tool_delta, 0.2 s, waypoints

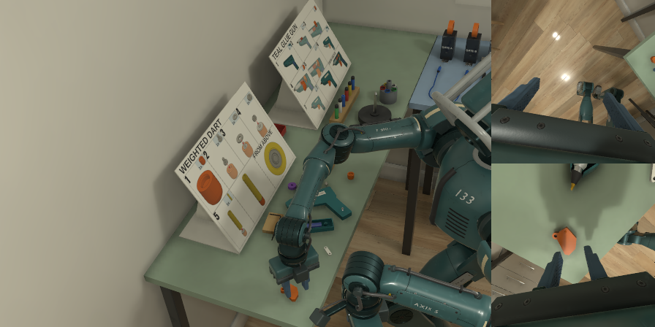R -1 1210 911, 1 100 1, 92 -1 40, 38. L 113 1025 636, 0 100 0, -13 0 99, 110. Base. Camera 2068, -7 65 75, 99 10 0

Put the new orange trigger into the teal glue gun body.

R500496500501500500500 L500500500 B500500500
